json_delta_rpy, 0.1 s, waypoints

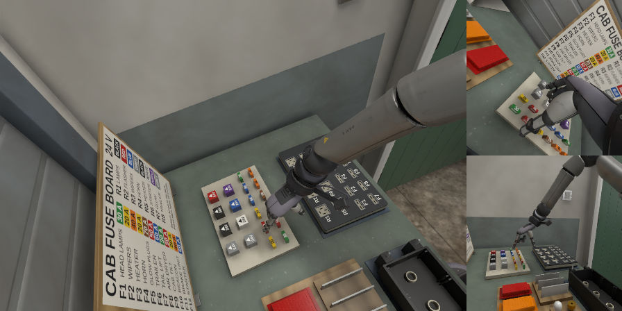R 524 -352 134, 0 0 -100, 100 3 0, 61, tips 13 -11 103, 13 89 104, 5 36 63, -9 33 56. Base. Camera 619 -99 737, -7 -64 -77, -93 32 -19

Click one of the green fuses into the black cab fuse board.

{"arm": {"position": {"x": -0.6, "y": -0.2, "z": -5.0}, "grip": 0.67, "thumb": {"thumb_x": 0.0, "thumb_y": 7.0, "thumb_z": 1.0}, "index": {"index_x": 0.0, "index_y": -7.0, "index_z": 1.0}, "middle": {"middle_x": -0.2, "middle_y": -0.3, "middle_z": 0.1}, "ring": {"ring_x": 0.0, "ring_y": 0.0, "ring_z": -0.1}}, "base": {"forward": 0.3, "left": 0.2, "turn_left": 0.0}}
